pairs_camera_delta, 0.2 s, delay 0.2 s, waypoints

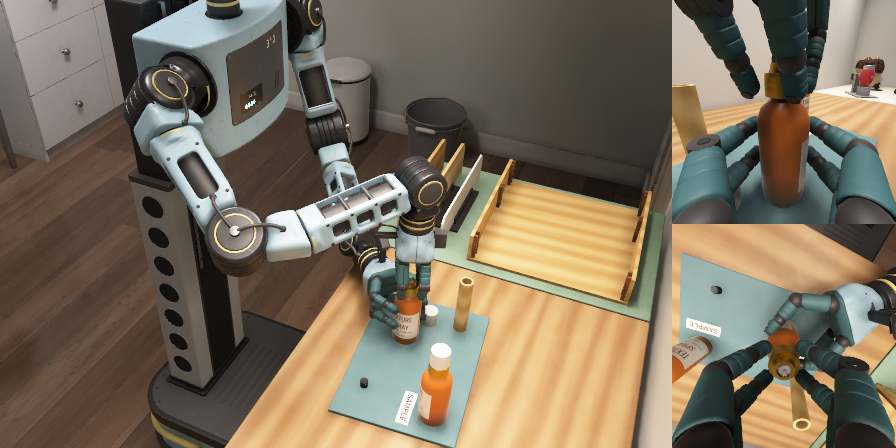R 134 110 1220, -1 80 60, 3 -60 80, 24, tips 18 -20 131, 19 20 131, -19 20 131, -19 -20 131. L 132 162 1257, 37 56 -74, -93 22 -30, 41, tips 19 28 130, 19 -29 131, -19 -29 131, -19 28 131. Base. Camera 953, 0 -80 -60

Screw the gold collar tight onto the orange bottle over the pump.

R: position x=+0 y=+0 z=-1 rotation rx=+0.6 ry=-45.8 rz=-34.2 grip=-1 thumb thumb_x=+1 thumb_y=+1 thumb_z=-1 index index_x=+0 index_y=+1 index_z=+0 middle middle_x=+0 middle_y=+0 middle_z=+0 ring ring_x=+0 ring_y=+0 ring_z=+0 | L: position x=+0 y=+0 z=+0 rotation rx=-0.1 ry=+0.0 rz=+0.0 grip=-14 thumb thumb_x=+0 thumb_y=-21 thumb_z=-6 index index_x=+1 index_y=+36 index_z=-15 middle middle_x=+1 middle_y=+36 middle_z=-15 ring ring_x=+1 ring_y=-34 ring_z=-14 | base forward=+0 left=+0 turn_left=+0.0
